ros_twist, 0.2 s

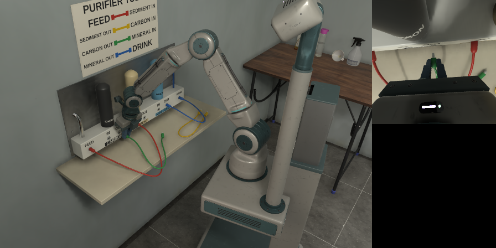R 598 52 68, 29 -8 -96, -25 -97 0, 13. Base. Camera -137 1039 928, 34 -76 -55, -91 -42 1

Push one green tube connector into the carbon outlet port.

twist: {linear: {x: 0.032, y: -0.011, z: -0.015}, angular: {x: -0.01, y: -0.03, z: -0.04}}
gripper: {position: 0.000}
cmd_vel: {linear: {x: 0.000, y: 0.000}, angular: {z: 0.00}}
